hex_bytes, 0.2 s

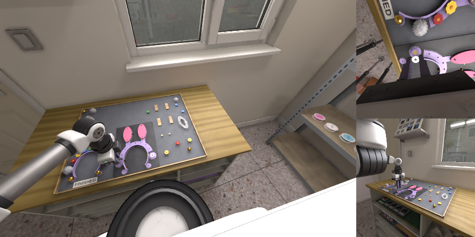R -271 541 231, 1 100 1, -32 -1 95, 18. Base. Camera 598, 0 75 66, 100 0 0

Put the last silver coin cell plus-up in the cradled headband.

82B807812800800800EAE800800800
